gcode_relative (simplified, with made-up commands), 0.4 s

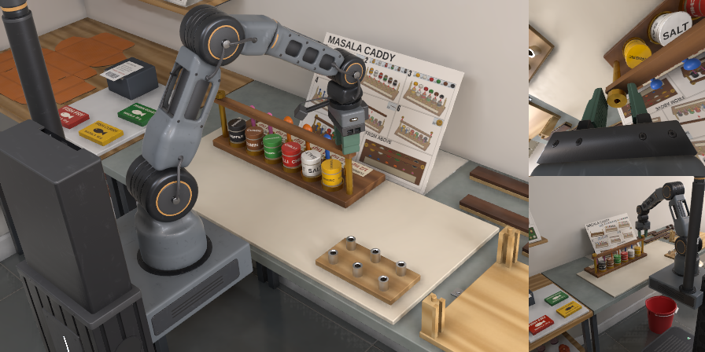R 498 -107 170, 1 0 -100, 49 87 1, 34. Base. Camera -656 -1101 1096, 56 62 -55, 70 -71 -9

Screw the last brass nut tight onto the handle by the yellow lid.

G91 G1 X0.0 Y0.0 Z0.0 A0.0 B0.0 C0.0 S0.2
